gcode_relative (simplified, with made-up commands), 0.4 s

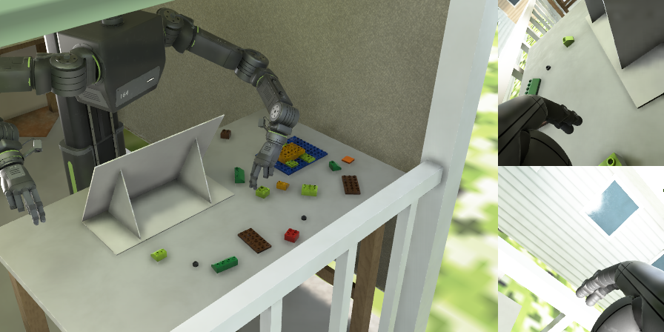R 297 -560 272, 30 -15 -94, 85 -40 34, 69, tips 13 -2 104, 20 80 106, 5 80 105, -8 34 55, -18 33 50. L 500 94 63, 0 0 -100, 6 100 0, 81, tips 13 10 103, 20 -89 104, 5 -90 105, -8 -34 56, -18 -33 50. Base. Camera 1248 -1197 1077, -44 71 -55, 85 52 0

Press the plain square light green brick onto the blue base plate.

T1 G91 G1 X0.0 Y0.0 Z0.0 A0.0 B0.0 C0.0 S69.5
T2 G91 G1 X-0.6 Y5.0 Z-15.0 A0.1 B0.0 C0.5 S49.8
T2 M100 (thumb) 0.1 -15.3 0.8
T2 M100 (index) -0.1 14.0 0.9
T2 M100 (middle) 0.0 16.4 0.0
